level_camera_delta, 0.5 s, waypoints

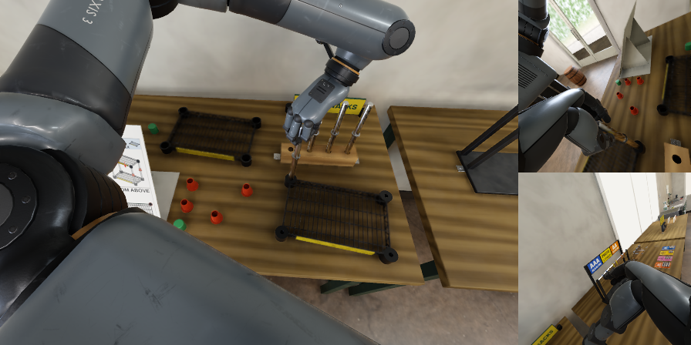R 501 234 135, -26 53 81, 95 0 30, 96, tips 17 -13 122, 29 106 123, 6 107 125, -18 107 121. L 96 406 363, 1 100 3, 77 -2 64, 19, tips 17 -29 123, 25 -65 124, 6 -64 125, -13 -40 66. Base. Camera 644, 0 85 53, 100 0 0

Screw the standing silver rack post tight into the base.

R499500500 L498500501500461500488t500495500i500509500m500503500r500499500 B500500500
